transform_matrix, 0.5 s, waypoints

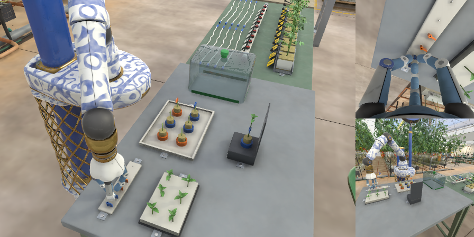R 366 -383 41, -1 0 -100, 100 9 -1, 12, tips 0 -14 147, 12 7 146, -12 7 146. Base. Camera 726 -745 719, -32 69 -65, 90 43 3
matrix: -0.089 0.996 -0.009 0.366 0.996 0.089 0.002 -0.383 0.003 -0.008 -1.000 0.041; gripper: 0.012; thumb: 0.000 -0.014 0.147; index: 0.012 0.007 0.146; middle: -0.012 0.007 0.146
base: 0.000 0.000 0.000

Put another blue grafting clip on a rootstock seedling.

matrix: -0.089 0.996 -0.007 0.366 0.996 0.089 0.001 -0.384 0.002 -0.007 -1.000 0.025; gripper: 0.002; thumb: 0.000 -0.009 0.147; index: 0.008 0.005 0.146; middle: -0.008 0.005 0.146
base: 0.001 0.000 0.001
